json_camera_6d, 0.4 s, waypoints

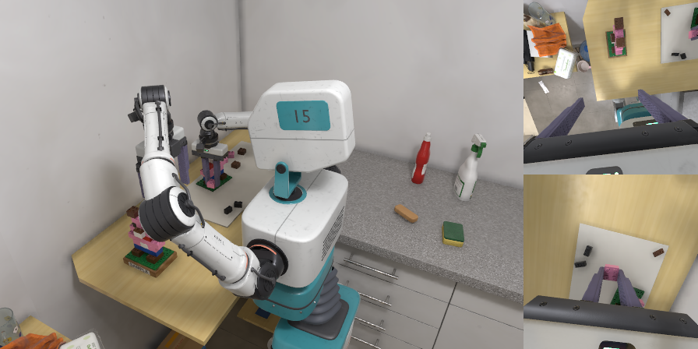R -189 29 1594, 1 84 54, -92 -20 33, 31. L -241 47 1074, 0 84 55, 46 -49 74, 128. Base. Camera 1004, 0 -84 -55
{"right": {"position": [-0.189, 0.029, 1.594], "rotation": [-0.386, 0.500, -0.775, -0.923, -0.200, 0.330], "gripper": 0.031}, "left": {"position": [-0.241, 0.047, 1.074], "rotation": [-0.890, -0.247, 0.384, 0.456, -0.490, 0.743], "gripper": 0.128}, "base": [0.000, 0.000, 0.000]}

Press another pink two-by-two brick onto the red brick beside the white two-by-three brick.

{"right": {"position": [-0.219, -0.066, 1.665], "rotation": [-0.566, 0.456, -0.687, -0.824, -0.303, 0.478], "gripper": 0.021}, "left": {"position": [-0.241, 0.047, 1.074], "rotation": [-0.890, -0.247, 0.384, 0.456, -0.490, 0.743], "gripper": 0.128}, "base": [0.000, 0.000, 0.000]}
